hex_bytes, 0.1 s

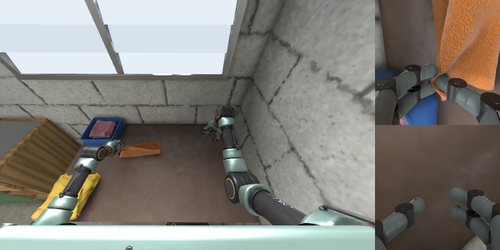R 138 651 447, -17 98 10, -69 -19 70, 29, tips 0 -24 146, 12 23 147, -12 23 147. L -423 703 406, 0 79 61, -1 61 -79, 0, tips 0 7 142, 12 -8 145, -12 -8 145. Base. Head 0 50. Camera 768, 0 77 64, 100 0 0

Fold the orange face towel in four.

800800800800800800C3D8008008008008008008008008007F57D17DF872800800FFF800800800800800800800800800800800800800800
